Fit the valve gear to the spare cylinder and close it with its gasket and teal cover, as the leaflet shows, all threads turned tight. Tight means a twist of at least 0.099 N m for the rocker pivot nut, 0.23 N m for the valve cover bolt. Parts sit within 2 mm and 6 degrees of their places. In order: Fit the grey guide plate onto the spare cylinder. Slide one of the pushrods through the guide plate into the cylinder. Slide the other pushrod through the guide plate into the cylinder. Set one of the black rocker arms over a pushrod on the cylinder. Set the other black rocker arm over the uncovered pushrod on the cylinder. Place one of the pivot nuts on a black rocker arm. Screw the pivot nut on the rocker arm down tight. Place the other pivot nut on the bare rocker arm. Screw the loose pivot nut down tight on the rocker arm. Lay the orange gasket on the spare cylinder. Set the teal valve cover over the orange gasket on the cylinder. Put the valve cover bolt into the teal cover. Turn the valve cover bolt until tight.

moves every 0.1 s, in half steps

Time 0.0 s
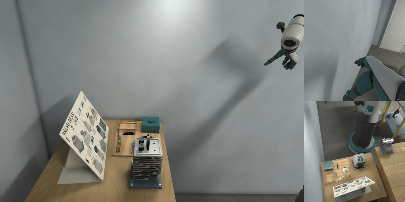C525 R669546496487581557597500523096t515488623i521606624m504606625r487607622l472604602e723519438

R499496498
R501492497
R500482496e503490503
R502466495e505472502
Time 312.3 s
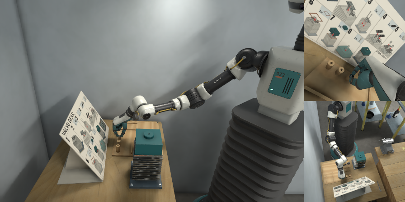C525 R468659470500600500400500493000t515536625i516559625m506543574r490540566l478539560e570603491

Rt501511497i501491497
Rt501511497i502490497m500500497r500500497l501500497
Rt501512496m500500497r500500497l500500497
Rt502513495i502489496m500500497r500500497
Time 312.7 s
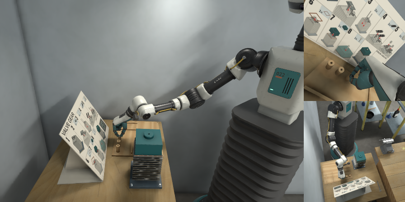C525 R468659470500600500400500493000t515537624i516557625m506544570r490540562l479539556e570603491

R502494499t502514495i502487495m500500497l500501498
R502480499t502515495i502486495m500500497r500501498
R504462499t502516494i502485494m500500497l500501498
R508444493
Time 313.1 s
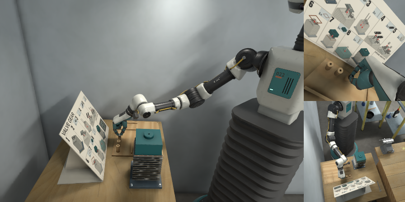C525 R468655470500600500400500493000t515538624i516557625m506544567r491541559l479540553e570602493

R513434482m500500497r499501498l500501498
R523428466
R536428452
R543428443i503484494m500501499r500501499l500501499
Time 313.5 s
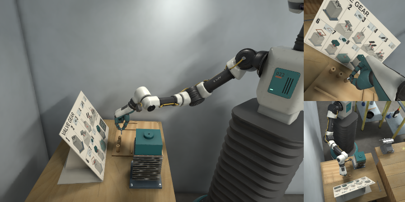C525 R472641463499600500400499493000t515538624i516557625m507544564r490542557l478541552e571601496

R543428439
R544428436
R543428439
R543428439
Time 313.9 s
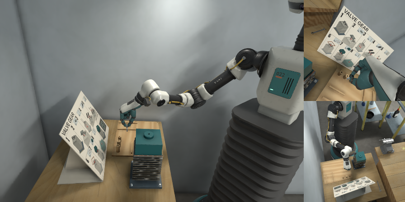C525 R481627451499600500400499493000t515538624i517557625m507545563r490542556l478542551e572604492

R543428439
R543428439
R543428437
R544430436
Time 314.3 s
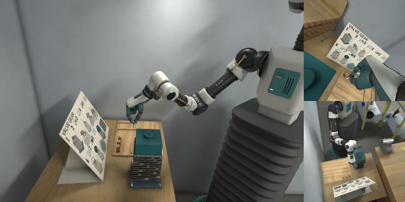C525 R490612438499600500400499493000t515538624i517557625m507545563r490542556l478542551e572606477

R546434436
R551446430
R554462427
R556476421
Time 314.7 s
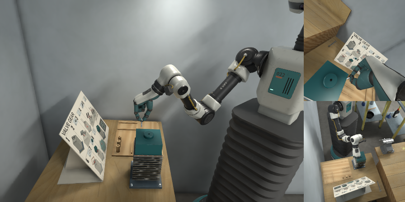C525 R500601423500600499400499493000t515538624i517557625m507545563r490542556l478542551e575607454

R555488424t503516494m500500499r500501499
R537496452
R515498484
hold
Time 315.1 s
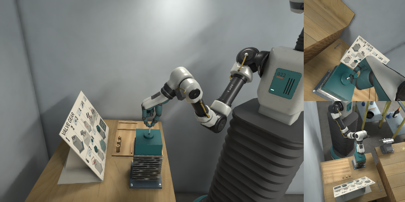C525 R508600413500600500400499493000t515538624i517557625m507545562r490543556l478542551e583607441

hold
hold
hold
R505496496
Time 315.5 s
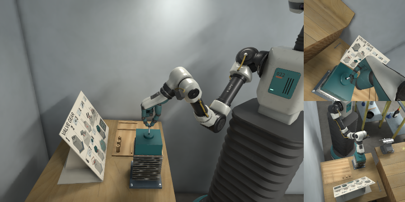C525 R507600413500600500400500493000t515538624i517557625m507545562r490543556l478542551e583607441

hold
hold
hold
R504500500499500503500
R504502500497500503500
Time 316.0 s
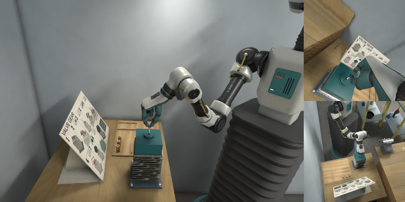C525 R508601413499600499400499493000t515538624i517557625m507545562r490543556l478542551e583607441

R504502500496500506500
R503502503t504516495
R504500500499500503500
hold
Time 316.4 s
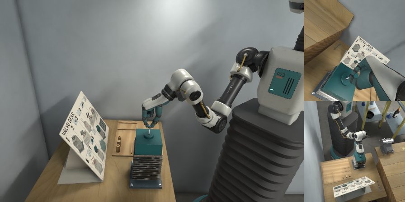C525 R508602413497600497400496493000t516538624i517557625m507545562r490543556l478542551e585609442

hold
hold
R503498501
hold
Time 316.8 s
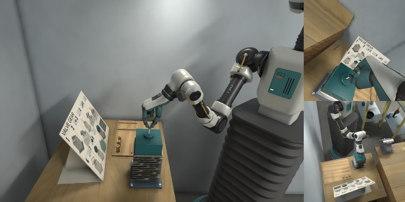C525 R508602413497600497400496493000t516538625i517557625m507545562r490543556l478542551e585609442

R503498503
R503500501
R503502501
R502502499
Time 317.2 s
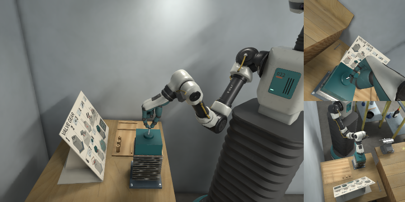C525 R508602414497600497400496493000t516538625i517557625m507545562r490543556l478542551e585609443

R502504499
R502506499
R504506500
R504506500
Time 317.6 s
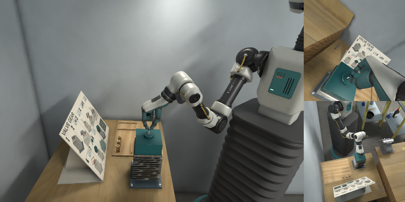C525 R508604414497600497400496493000t516538625i517557625m507545562r490543556l478542551e586610444

R502508499
R502508499
R503506501
R504504500t501516494
